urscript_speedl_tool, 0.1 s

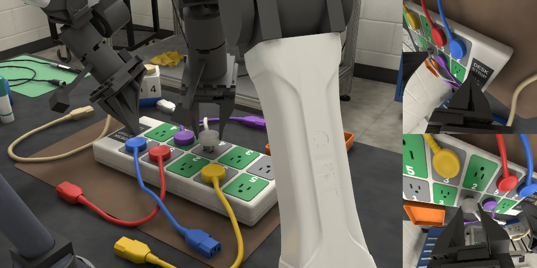R -3 347 659, 3 95 30, -99 -1 13, 34. L -134 369 728, 59 80 -12, -66 56 50, 0. Camera 419, -2 47 88, 100 4 0

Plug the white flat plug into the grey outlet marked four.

speedl(in_tool([0.000, 0.000, 0.000, 0.00, 0.00, 0.00]), a=5) # right
rq_move(175) # right
speedl(in_tool([0.000, 0.000, 0.000, 0.03, 0.00, 0.00]), a=5) # left
rq_move(255) # left
